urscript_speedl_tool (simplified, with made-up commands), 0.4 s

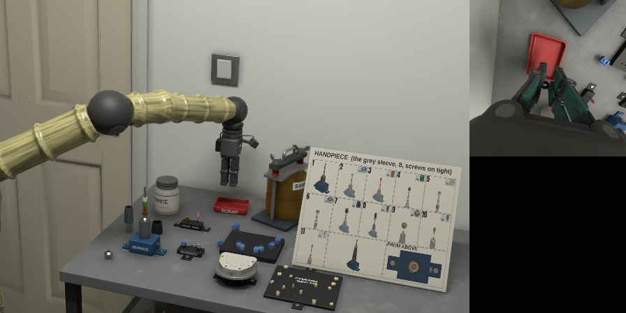R 23 787 1975, -1 100 -1, -19 -1 -98, 14. Base. Camera 896, 2 34 94, 100 -5 0

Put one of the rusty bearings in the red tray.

speedl(in_tool([0.010, -0.021, 0.116, 0.01, 0.00, -0.09]), a=5)
rq_move(255)
set_base([0.000, 0.000, 0.000])
